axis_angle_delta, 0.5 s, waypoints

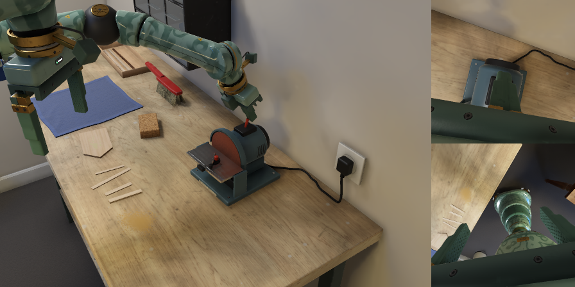R 410 39 425, 0 0 -100, 0 -100 0, 110. L 632 517 183, 29 36 -89, 78 -63 0, 0. Camera 771 -436 764, -20 80 -57, 97 23 -2

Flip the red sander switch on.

right position: 0.0 0.0 0.0
left position: -1.2 -1.4 0.3; rotation: -0.84 0.43 -0.32 0.1
